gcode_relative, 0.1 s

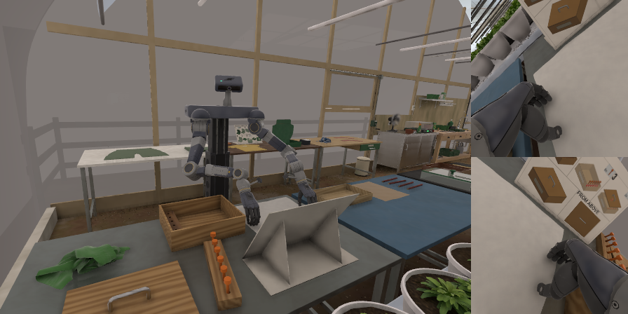R 602 -127 21, 0 -1 -100, 100 -3 0, 58, tips 15 11 124, 21 83 125, 4 84 125, -12 84 122, -27 86 109. L 613 217 21, -1 0 -100, -100 3 1, 58, tips 15 -11 124, 21 -83 125, 4 -84 125, -12 -84 122, -27 -86 110. Base. Camera 1497 -720 589, -86 47 -23, 47 88 3

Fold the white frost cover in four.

T1 G91 G1 X-0.3 Y0.7 Z-2.4 A0.0 B0.0 C0.0 S57.9
T2 G91 G1 X0.8 Y-0.1 Z-2.8 A0.0 B0.0 C0.0 S57.8
